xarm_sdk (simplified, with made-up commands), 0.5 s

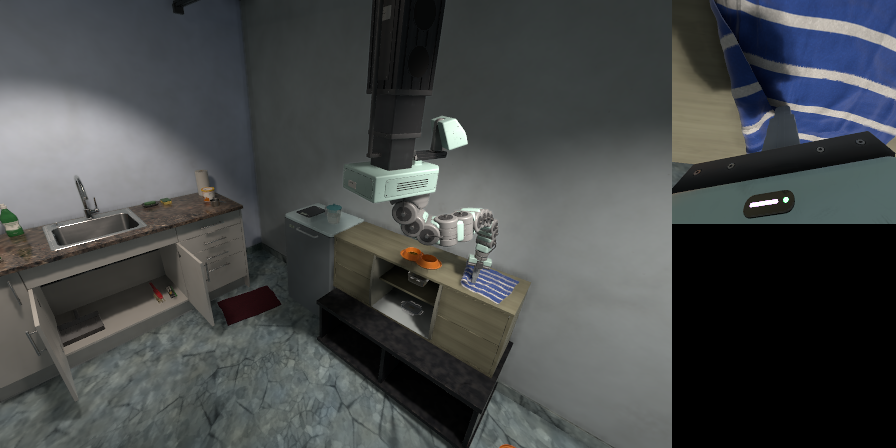R 664 -28 914, -5 0 -100, 62 -79 -3, 0. Base. Camera -685 -799 1848, 46 79 -41, 87 -49 3
arm.set_servo_cartesian([663.6, -27.5, 914.0, -178.2, 2.2, 38.1])
arm.set_gripper_position(0)
base.move(0.0, 0.0, 0.0)

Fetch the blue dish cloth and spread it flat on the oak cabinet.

arm.set_servo_cartesian([633.0, 14.2, 916.3, -174.9, 7.3, 38.3])
